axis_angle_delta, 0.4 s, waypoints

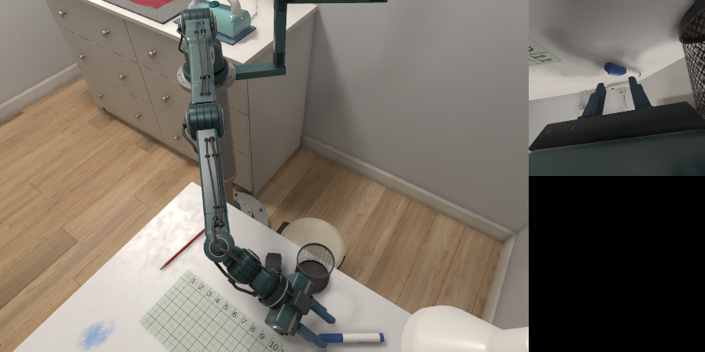R 744 171 45, 50 65 -57, -80 59 -3, 41. Camera 914 23 789, -62 10 -78, 17 99 -1

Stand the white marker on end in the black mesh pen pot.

position: 0.6 0.8 -2.6; rotation: 0.00 0.55 -0.83 0.6
